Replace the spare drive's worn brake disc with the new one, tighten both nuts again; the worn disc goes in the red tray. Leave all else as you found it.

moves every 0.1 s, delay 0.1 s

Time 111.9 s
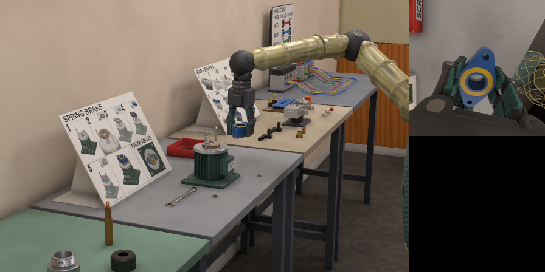C514 R530627803500600500592500461053e636563859

R483458476500500500500
R478468469
R474476463
R472486460e467488471
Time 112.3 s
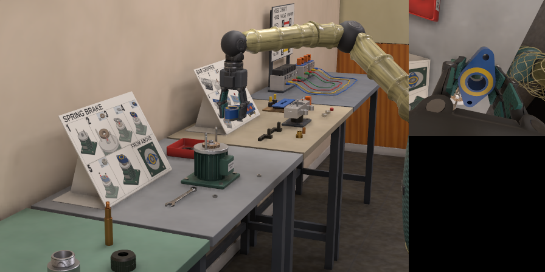C514 R520613790500600500592500461053e626555849

R472493460e466493472
R473497462e468494472
R475499465
R482502473
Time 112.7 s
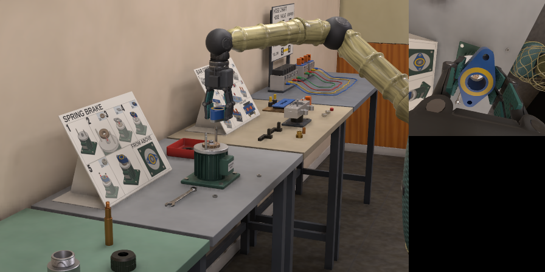C514 R508613772501600500592500461053e612552836

R488504481
R494507491
R498508498
R500505500
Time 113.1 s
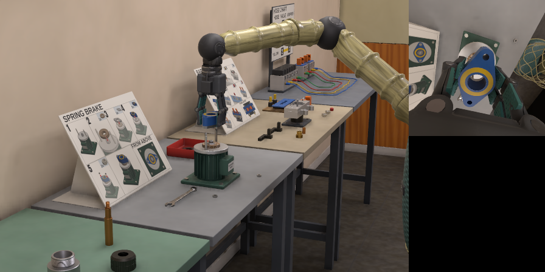C514 R505617768500600500592500461053e607552832

hold
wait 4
R501497500
hold
hold
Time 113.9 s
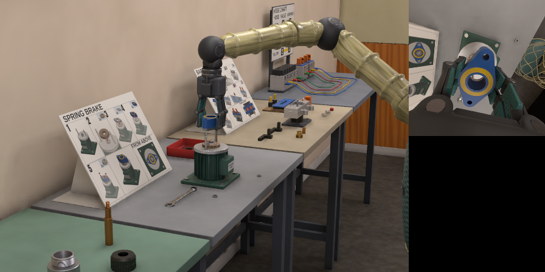C514 R505617768500600500592500461053e607552833

hold
R501499499
R501501499
R501502499
R501503499e498505503
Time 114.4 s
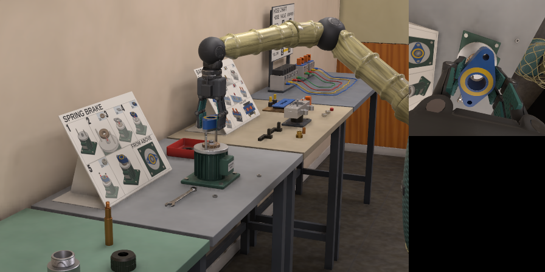C514 R505619768500600500592500461053e607553833

R501503499e498505503
R501504500e499503501
Re500501500
hold
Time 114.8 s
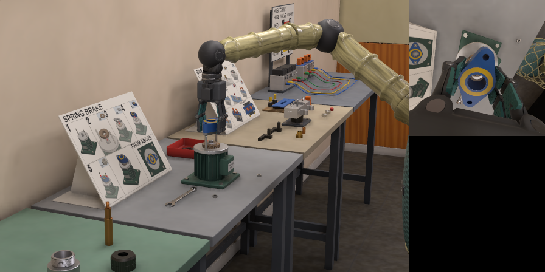C514 R505621768500600500592500461053e607555834

hold
hold
R501505499
R501513499
R500517500
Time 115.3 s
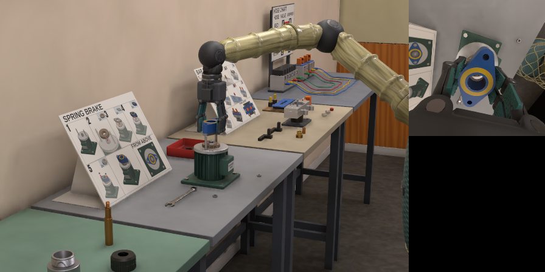C514 R505623768499600500592501461053e606555834

R500515500
R501512499
R501508499
hold
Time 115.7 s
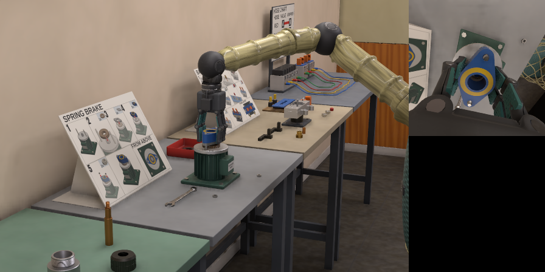C514 R505631768500600500592500461053e605557834

hold
hold
R501500500500500500521
hold
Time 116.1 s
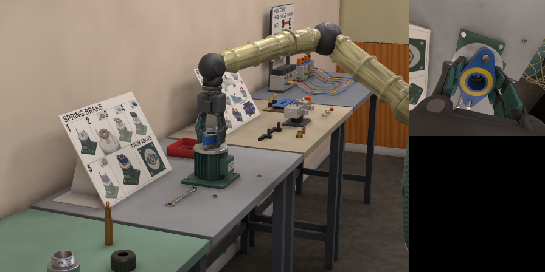C514 R505631768500600500592500461058e605557834

R501499500
hold
hold
hold
R500490499
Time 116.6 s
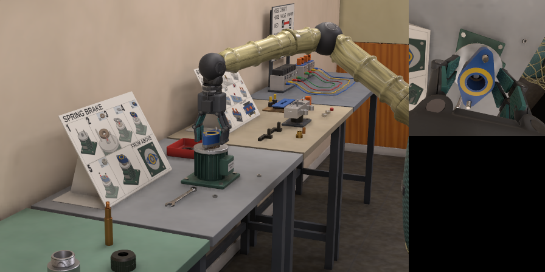C514 R506630768500600500592500461074e606557835

R500479499e503495499
R501471499e503493498
R501472499500499500497e503492496
R500477494500497500500e501492494
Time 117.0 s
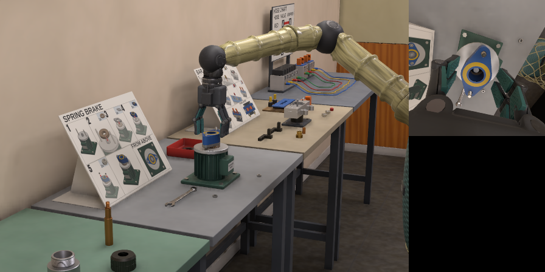C514 R506621768500600500592500461074e607554834

R500484486500494500496e497494492
R502489472500490500500e491494487
R503493458500487500495e486495482
R503497449501485500500e483495477
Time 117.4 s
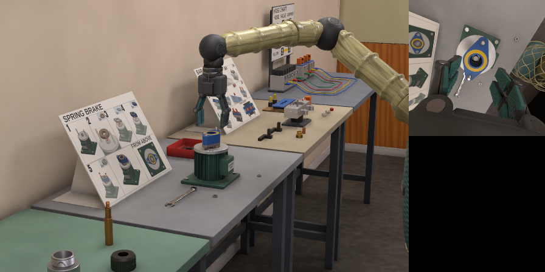C514 R506615760500600500596500472065e604551828

R503501447501484500495e481497475
R503510451500484500500e481501478
R503520457499483500495e481507483
R502533466499481500500e480514489
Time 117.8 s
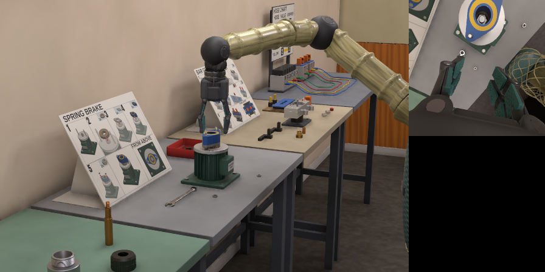C514 R508617738500600501600500496055e596552818

R501542474500481500496e481519493
R501550483500482500500e482524498
R500552491499483500496e484526502
R500549496499485500500e487524504
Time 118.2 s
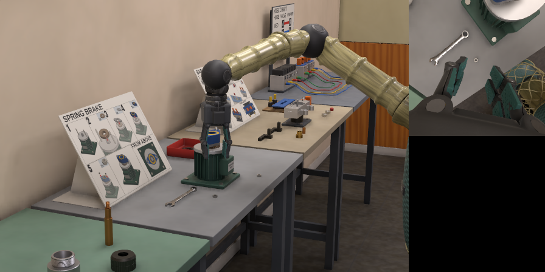C514 R509636728500600500597500524045e588561816

R500543499500488500500e490522504
R501533500500491500500e493517503
R501521500500495500500e496511502
R500509500500498501500
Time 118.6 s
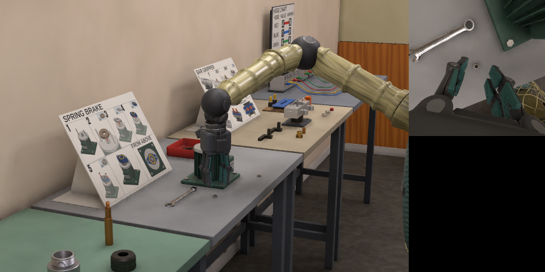C514 R509653727501600500592499540045e584569817

hold
hold
hold
R500503499500500500491
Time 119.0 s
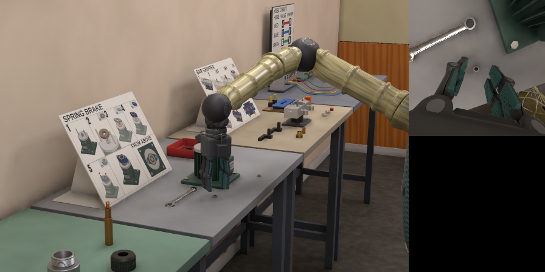C514 R509655727500600500591500541045e584569817

R500507499500501500481
R500511499
R500513499500501500496
R500512499
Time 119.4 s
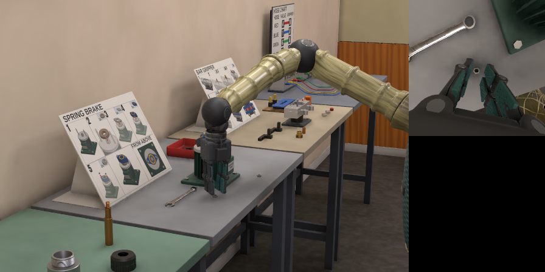C514 R509660727500600500592500540024e583570817

R500509499
R500505499
hold
hold
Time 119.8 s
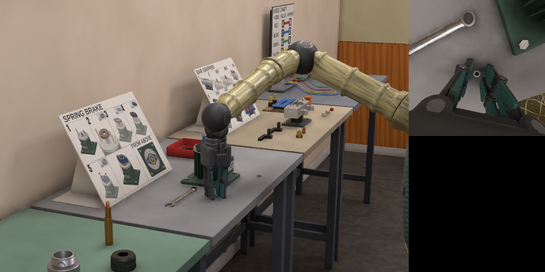C514 R509662727500600500592500540024e582571816

R500500500500500500476
hold
hold
hold
hold
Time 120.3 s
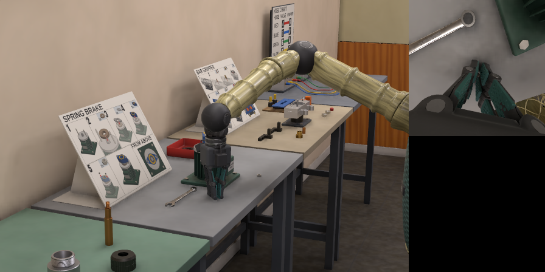C514 R509662727500600500592500540006e582571817

hold
hold
hold
R500490500500499500500e502498502
R500478500500496500500e504495503
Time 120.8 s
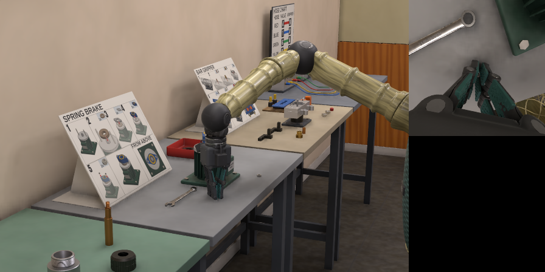C514 R508660727500600500592500540006e583571817

R501465499500490500500e506490502
R501456499500485500500e508486501
R500450501500482500500e509485501
R500448504500480500500e509487502
